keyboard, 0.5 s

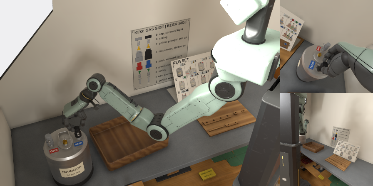R -330 1036 1004, 0 100 -1, -98 0 -19, 20, tips 20 36 149, 31 75 149, 8 75 150, -13 48 75. Base. Camera 2115, -2 64 77, 100 3 0

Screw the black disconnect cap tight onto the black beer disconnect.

> e44 x15 ring 0 1 -4
